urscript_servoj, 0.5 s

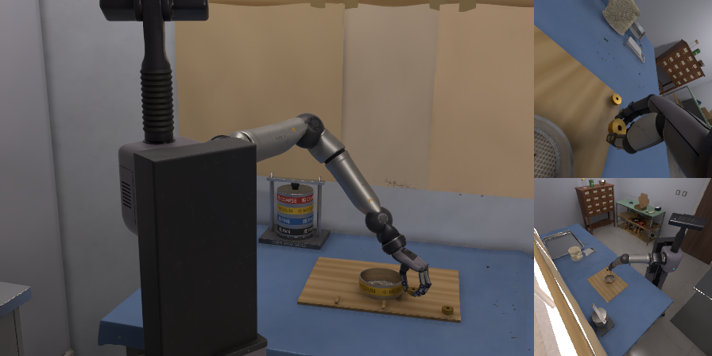R joints 153 77 -98 87 23 -2 46, -163 -601 65, 0 -1 -100, -92 -40 1, 22, tips 12 22 105, 18 55 106, 3 57 105, -11 50 102. Torso joints 804. Base. Camera -1193 630 800, 77 -57 -27, -59 -80 0
servoj([2.6669, 1.3370, -1.7184, 1.5156, 0.4058, -0.0415, 0.8042])
rq_move(187)
set_thumb([0.012, 0.022, 0.105])
set_index([0.018, 0.055, 0.106])
set_middle([0.003, 0.057, 0.105])
set_ring([-0.011, 0.050, 0.102])
set_torso([0.804])
set_base([0.000, 0.000, 0.0000])

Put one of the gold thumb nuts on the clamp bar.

servoj([2.6731, 1.1058, -1.5990, 1.7488, 0.2949, 0.1116, 0.6826])
rq_move(233)
set_thumb([0.014, 0.037, 0.101])
set_index([0.017, 0.046, 0.104])
set_middle([0.003, 0.053, 0.104])
set_base([0.000, 0.000, 0.0005])
